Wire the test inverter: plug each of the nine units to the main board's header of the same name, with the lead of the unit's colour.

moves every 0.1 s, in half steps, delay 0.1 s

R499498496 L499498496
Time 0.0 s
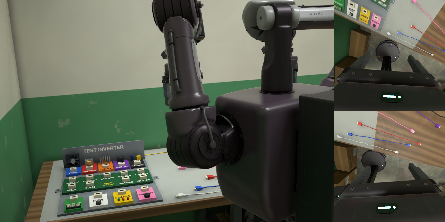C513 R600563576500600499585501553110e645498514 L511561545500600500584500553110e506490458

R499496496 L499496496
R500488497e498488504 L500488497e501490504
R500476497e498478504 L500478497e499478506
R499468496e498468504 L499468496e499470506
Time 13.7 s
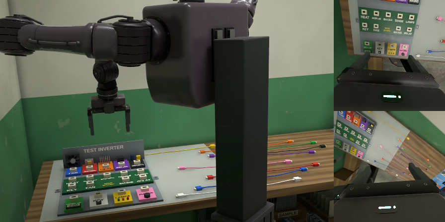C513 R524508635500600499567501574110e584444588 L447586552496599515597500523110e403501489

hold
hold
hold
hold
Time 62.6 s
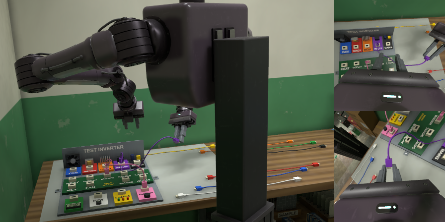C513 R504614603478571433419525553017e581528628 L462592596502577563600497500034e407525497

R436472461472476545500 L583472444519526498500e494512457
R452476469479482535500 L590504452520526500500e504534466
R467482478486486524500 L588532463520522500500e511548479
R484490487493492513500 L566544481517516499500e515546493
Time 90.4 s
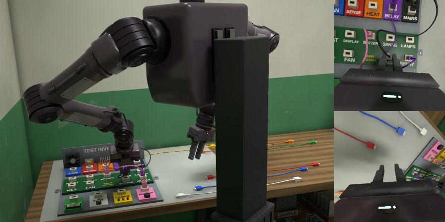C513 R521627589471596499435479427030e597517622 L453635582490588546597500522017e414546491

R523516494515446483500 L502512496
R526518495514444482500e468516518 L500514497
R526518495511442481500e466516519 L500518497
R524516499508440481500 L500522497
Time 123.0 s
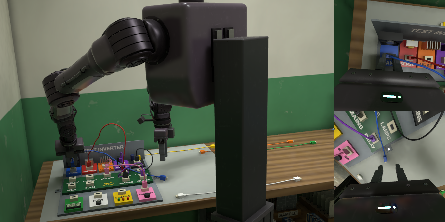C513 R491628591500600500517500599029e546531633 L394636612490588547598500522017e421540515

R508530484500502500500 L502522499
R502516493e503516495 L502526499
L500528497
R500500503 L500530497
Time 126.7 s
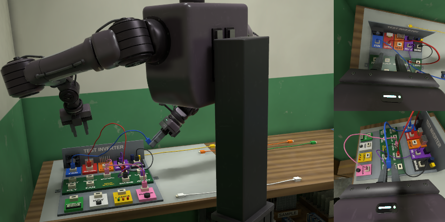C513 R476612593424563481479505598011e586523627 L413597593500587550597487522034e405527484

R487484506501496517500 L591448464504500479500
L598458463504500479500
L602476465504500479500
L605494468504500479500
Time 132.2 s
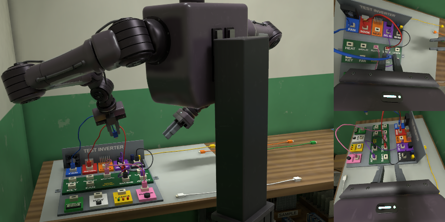C513 R494612615429568482476500597030e599512620 L443597583505587549596482522017e406530482

R565528573507500474500 L415552463496500518500
R565528573506500475500 L430556469498500517500
R565526573507500474500 L446560477498500514500
R565526573507502474500 L466564483
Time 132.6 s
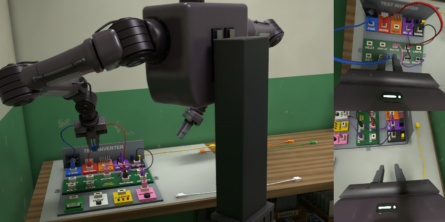C513 R509618633444581486476501597030e600510620 L424609576493588547598496522017e406530473

R565526573507502474500 L484562492500500503500
R565526573506500472500 L495562497
R564526572506500472500 L498562497e507520515
R555522563505500478500 L500556497
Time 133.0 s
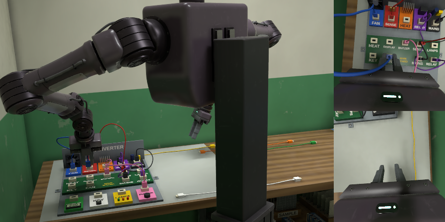C513 R524624650462592490477501597030e598512622 L419623574490588546598500522017e408536473

R545516551506500482500 L502542496
R536512536504500486500 L502522496
R526508523504500489500 L502506496
R513502510
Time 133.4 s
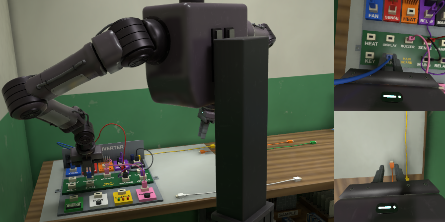C513 R534629662475597493477501597030e594514624 L419633574490588546598500522017e409539475

hold
hold
hold
R513498513501500494500 L500506497
R528500529501500489500e480500510 L500514497498498501500
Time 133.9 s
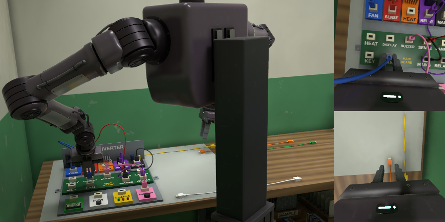C513 R536629664477597494477500597030e593515624 L419633574490588546598500522017e409539475

R539502543503500485500 L500514497
R549506556506500482500 L499510498500500500500
R549518553505502481500 L500510497
R544524547505502481500 L502512496
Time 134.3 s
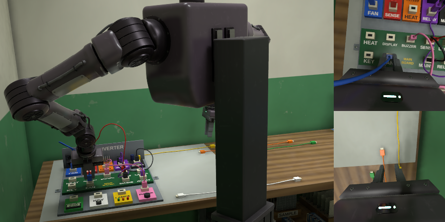C513 R544630673488599497477500597030e588516627 L419636574489589545597500522017e410540476

R536522536505500483500 L500516497
R524516527504500489500 L499520496
R511506514 L499524496
L499524496
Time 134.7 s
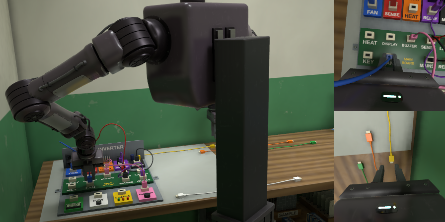C513 R552635682499600500478500597030e581520630 L419637574489588546597500522017e410541476

L499524496
L499522496
L499512496
L501504494
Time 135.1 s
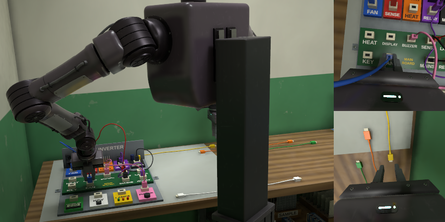C513 R553635683500600500478500597030e580520630 L419638574489588546597500522017e410541476

L501502494
R502496496
hold
hold
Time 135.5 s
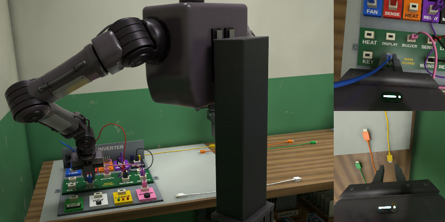C513 R552636683500600500478500597030e581520630 L419638574490589545598500522017e410541476

hold
hold
R500518497 L500500497500500500511
R502538499
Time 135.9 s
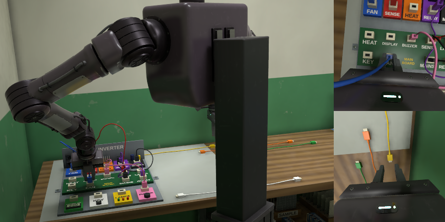C513 R553636683500600500478500598030e581520630 L419638574490588545597500522017e410541476

R501548502500498500500
R500548500
R500534497 L499498498
R500514497
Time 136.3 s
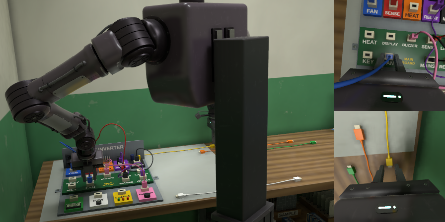C513 R553647683500600499477501597030e575526631 L419638574490589545597500522028e410541476

R500502497 L500496497500500500500
hold
hold
R502498499502500499470
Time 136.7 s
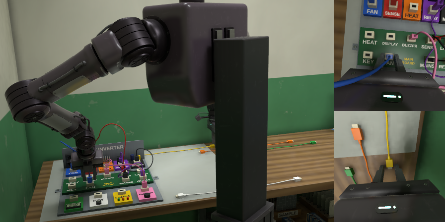C513 R553648684500600500477500597030e573528631 L419637574490589545597500522028e410541476

hold
R500496497500500500500
hold
hold
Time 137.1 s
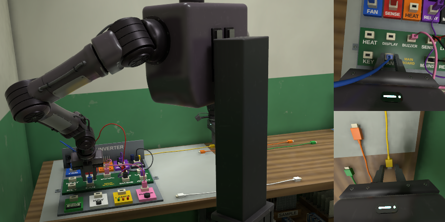C513 R553648684500600500477500597024e573528631 L419638574490589545597500522028e410541476

hold
R501494494 L500500497
R503476495
R511456491
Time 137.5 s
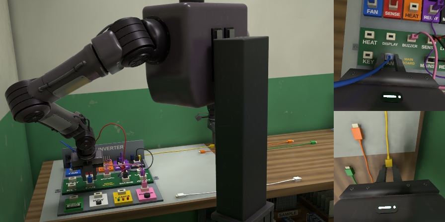C513 R553647683500600500477500597017e574527631 L419638574490589545597500522028e410541476

R540456476
R571466461
R591478454
R596484450
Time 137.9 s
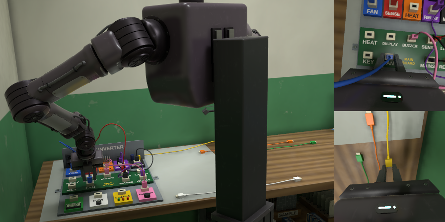C513 R564639678500600500477500597017e586520628 L419638574490589545597500522028e410541476

R594486448
R593486450 L499498498
R594486451 L499488493
R594484451 L502474486500500500506
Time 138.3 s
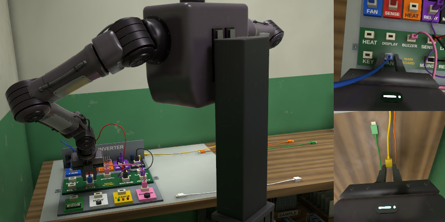C513 R586636667500600500477500597017e600511620 L419637574490589545598500522028e410541476

R594484448e539472462 L504462479e490478485
R583482447498500501500 L506452475
R525472442492494509500 L506444475
R468462436486488514500 L506438475
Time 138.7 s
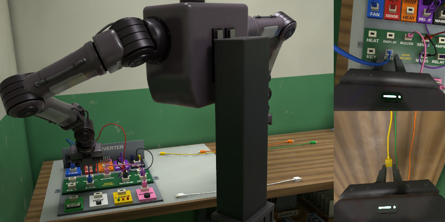C513 R604633656499600499476501597017e609504611 L420628570489589545597500522029e409537471

R427458440484488518500 L505434478
R410458444482488519500 L510434480500504497500
R407458446482486519500 L519434485502510496500
R408460448482486519500 L532438492503516498500e494472489
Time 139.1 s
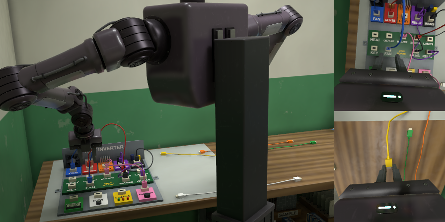C513 R587623643486598486466509594017e613499605 L422613566491589546598499520034e407531464

R408466445480486520500 L548446503505522496500
R405472445482486522500e499510506 L559456510505528493500
R403478444485488522500e496514508 L561460516507532492500
R401482443485488522500e491516515 L561460516509534493500
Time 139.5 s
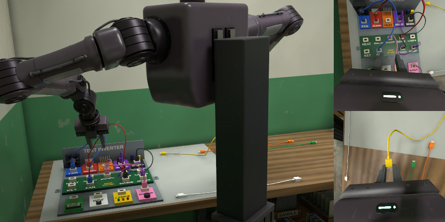C513 R566617632473592471454515588017e613499605 L433602567503587549600495502034e406526463

R401484443485488522500 L564462516512534493500
R401486443485488522500 L564462516515534493500
R403488444486490524500 L566470516515532493500
R403488444487490523500 L569478517515532493500
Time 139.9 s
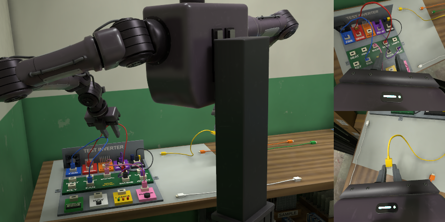C513 R544614620462582457444516581017e610502609 L447594571521581554596491475034e406525464

R403486444489490524500 L569488517516530495500
R403484444487490526500 L568498518519530495500e502516519
R405486445487492526500 L570504518521530494500e503518523
R404486443489492524500 L569504517521528494500
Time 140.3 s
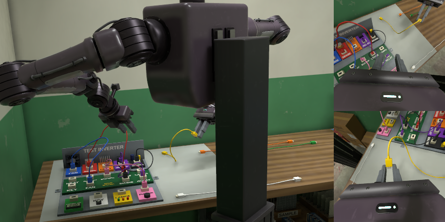C513 R522611608451569446435512575017e605507616 L463592576538573557587492452034e406528468

R404486443489492524500 L565504515520524497500
R404484446488492527500 L555506515519520498500
R409486449490494526500 L544508514513514497500
R417486453492494522500 L536510513509510498500
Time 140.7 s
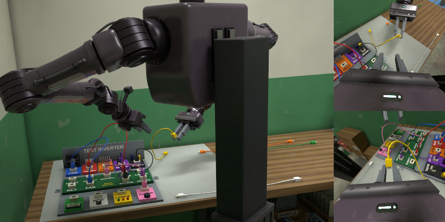C513 R500608596443553437428506570017e595514623 L477594580550563559577498436034e407534473

R436488461494496518500e458524521 L528512513506506498500
R456492473494498512500 L524514514504504499500
R479496486498498507500 L521516514
L520516515
